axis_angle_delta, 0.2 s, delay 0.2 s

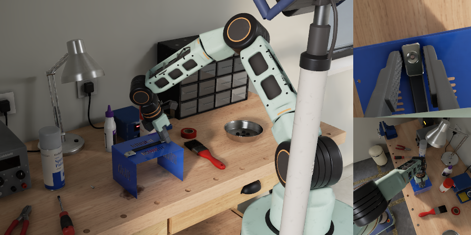R 601 -102 129, -8 -42 -90, -98 18 0, 25. Camera -419 971 884, 61 -68 -41, -74 -68 2

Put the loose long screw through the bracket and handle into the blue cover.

position: 0.0 0.0 1.3; rotation: 0.02 0.03 1.00 0.7; gripper: 3.4
